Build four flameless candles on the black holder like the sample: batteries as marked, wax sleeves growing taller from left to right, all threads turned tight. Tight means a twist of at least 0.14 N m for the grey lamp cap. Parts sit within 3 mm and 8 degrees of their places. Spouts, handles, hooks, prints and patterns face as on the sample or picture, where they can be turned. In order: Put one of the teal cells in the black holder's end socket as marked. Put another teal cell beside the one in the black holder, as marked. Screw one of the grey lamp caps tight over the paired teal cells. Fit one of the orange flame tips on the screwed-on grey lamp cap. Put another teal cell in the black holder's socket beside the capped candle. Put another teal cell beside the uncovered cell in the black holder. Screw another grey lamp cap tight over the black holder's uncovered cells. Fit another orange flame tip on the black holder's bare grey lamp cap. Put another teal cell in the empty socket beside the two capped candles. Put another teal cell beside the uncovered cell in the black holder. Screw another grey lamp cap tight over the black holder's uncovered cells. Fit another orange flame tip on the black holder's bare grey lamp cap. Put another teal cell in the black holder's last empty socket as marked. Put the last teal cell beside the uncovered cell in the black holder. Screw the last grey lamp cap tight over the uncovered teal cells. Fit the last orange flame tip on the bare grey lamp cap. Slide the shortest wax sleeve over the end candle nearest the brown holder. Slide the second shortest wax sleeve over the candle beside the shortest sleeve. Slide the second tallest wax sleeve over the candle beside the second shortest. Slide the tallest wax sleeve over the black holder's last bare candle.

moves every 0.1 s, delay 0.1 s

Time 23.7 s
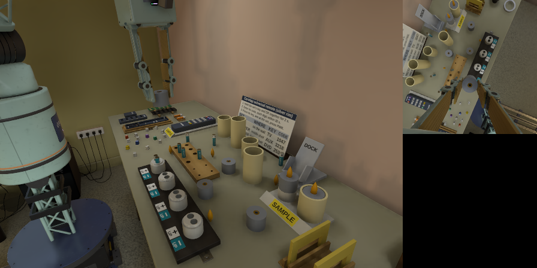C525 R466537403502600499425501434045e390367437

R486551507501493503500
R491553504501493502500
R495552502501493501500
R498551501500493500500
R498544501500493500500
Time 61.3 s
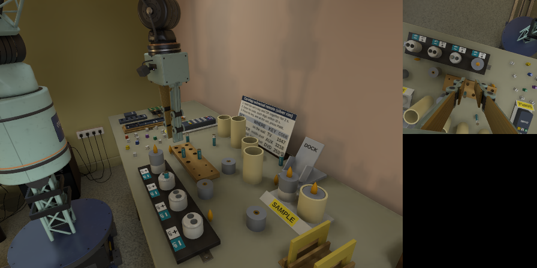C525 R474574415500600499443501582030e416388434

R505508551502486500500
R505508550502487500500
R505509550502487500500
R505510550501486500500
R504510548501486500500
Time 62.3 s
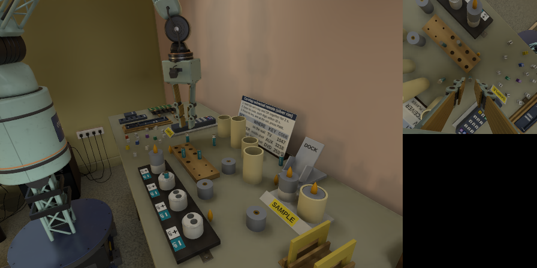C525 R480585461500600499411500545030e428394465

R500502501
hold
hold
hold
R500505500
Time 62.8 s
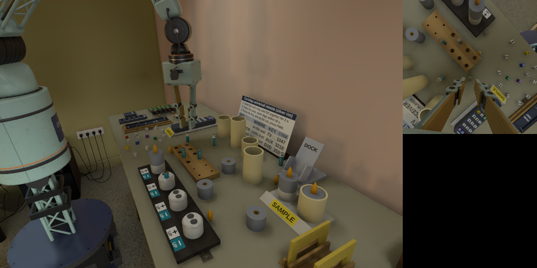C525 R480586461500600500410500543030e429395465

R500510500
R500516500
R500518500
R500515500
R500509500500500499500
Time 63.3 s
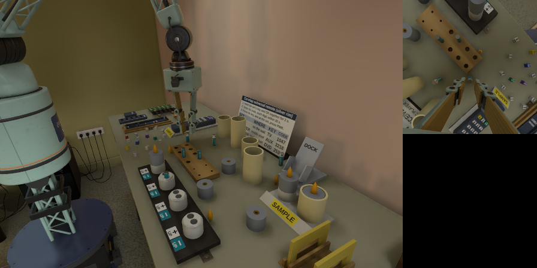C525 R480593461499600500410499543030e433399464

R500503500
hold
hold
R500500500500500500481
hold
hold
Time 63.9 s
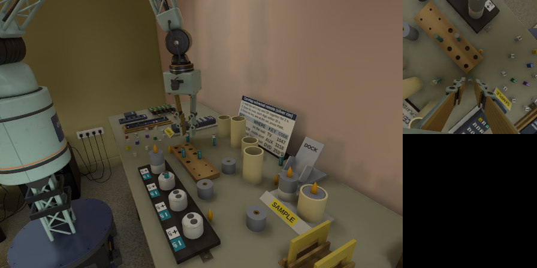C525 R480594461500600500410500543030e434401464

hold
hold
hold
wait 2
R500492500500496500500
R500482498500492500500
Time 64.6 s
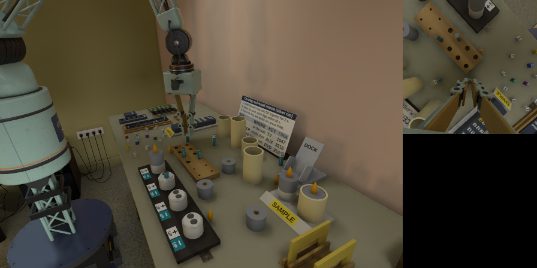C525 R480594461500600500410500543013e434401464

R498469492500489500500
R497462483500487500500
R495464469500486500500
R493474457500486501500
R492488449500486501500
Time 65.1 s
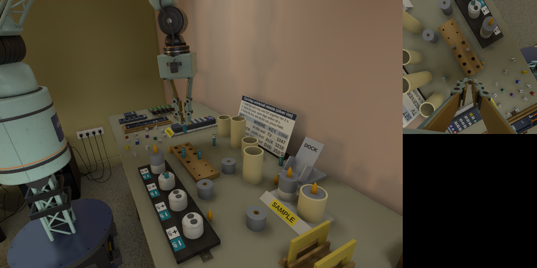C525 R478577451501600500402501521013e423389460

R492496447499485501500
R491502446499485501500
R491504446499486500500
R491504446499486500500
R491503447498486500500
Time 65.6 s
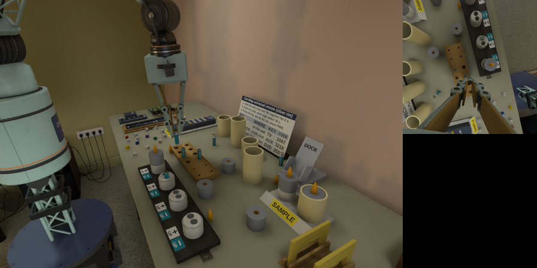C525 R473576422501600502400501493013e418388440

R491504446498486500500
R491504447498486500500
R493506452498486500500
R493507461498486500500
R496508475498489500500
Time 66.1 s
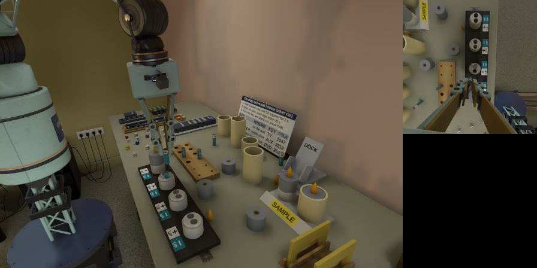C525 R467578395501600502406501466013e414391421

R498507487498492500500
R499505495
R499502499498499501500
hold
R501500500499500500500
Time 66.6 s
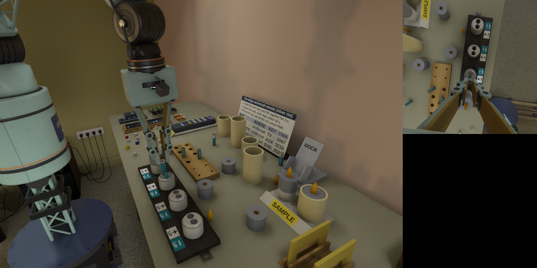C525 R466580389500600501410500456013e414394417

hold
hold
R500502501
R500504501
R500505500
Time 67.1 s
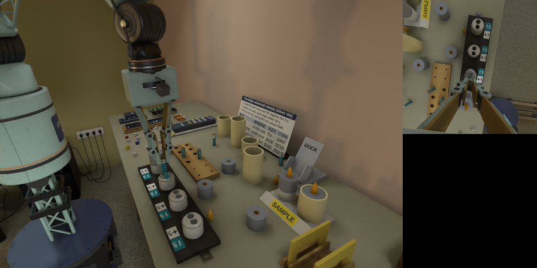C525 R466581390500600500410500456013e414394417

R500505500
R500506500
R500506500
R500505500
R500505500
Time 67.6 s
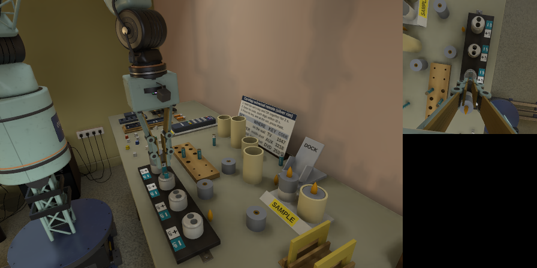C525 R466584389500600500410500456013e416396416

R500505500
R500506500
R500505500
R500506500
R500506500
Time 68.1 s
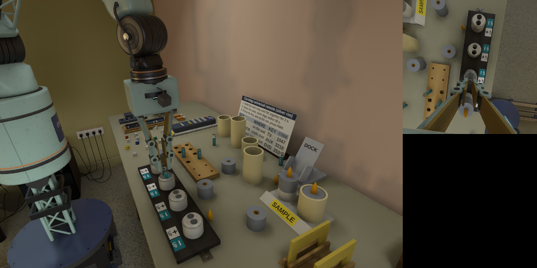C525 R466587389500600500410500456013e418398415

R500506500
R500505500
R500504500500500500512
R500503500
hold
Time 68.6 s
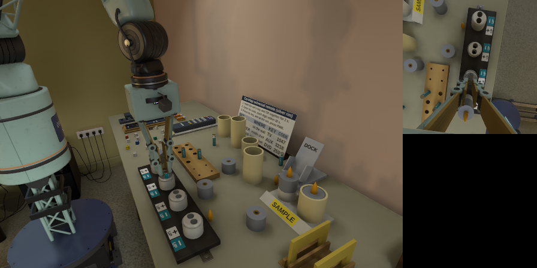C525 R466590389500600500410500456013e419400414

hold
hold
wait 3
R500494500
R501487499500499500537
R509479497500496500500
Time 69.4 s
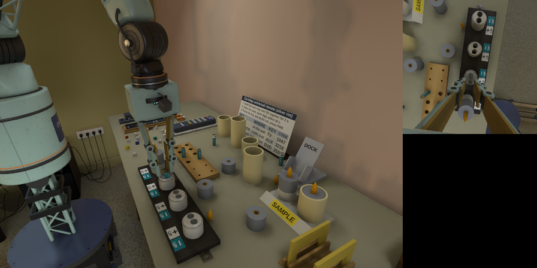C525 R467589389500600500410500456025e419399415

R519478493500494500500
R531486489500494500500
R540498486500494500500
R543508484500494500500
R541512485500493500500
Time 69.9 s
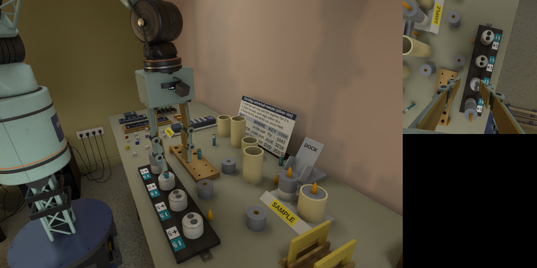C525 R476581386500600500414500449061e419399416

R535512487500493499500
R528513490499494498500
R517511493499496498500
R509509497499497498500
R503505499
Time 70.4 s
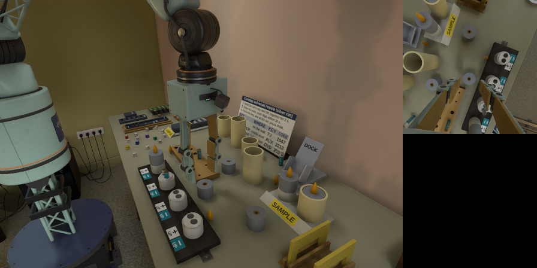C525 R495587378498600501421499438062e429412412

R501501500
hold
hold
hold
R500505500
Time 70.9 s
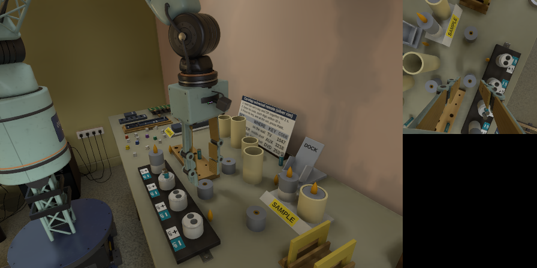C525 R496588378500600500422500437062e429413412

R500511500
R500517500
R500519500
R500515499
R501509499
